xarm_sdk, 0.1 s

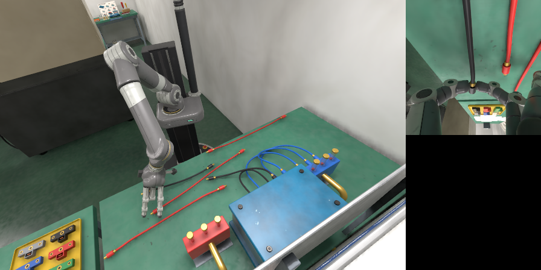R 569 -159 51, 8 -45 -89, 99 16 1, 10, tips 0 -19 157, 30 124 158, 0 14 160, -30 104 172. Base. Camera 1047 119 811, -72 3 -70, 16 98 -12
arm.set_servo_cartesian([569.0, -159.3, 50.7, 179.5, 27.1, 98.8])
arm.set_gripper_position(55)
arm.move_thumb(0.0, -18.9, 157.4)
arm.move_index(30.3, 124.0, 157.6)
arm.move_middle(0.0, 14.1, 160.4)
arm.move_ring(-30.3, 103.5, 172.5)
base.move(0.0, 0.0, 0.0)

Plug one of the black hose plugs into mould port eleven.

arm.set_servo_cartesian([574.4, -147.2, 103.6, 179.9, 27.5, 103.9])
arm.set_gripper_position(0)
arm.move_thumb(0.0, -0.9, 146.4)
arm.move_index(30.3, 117.0, 163.6)
arm.move_middle(0.0, -15.9, 139.4)
arm.move_ring(-30.3, 98.5, 174.5)
base.move(-0.2, 0.0, 0.0)
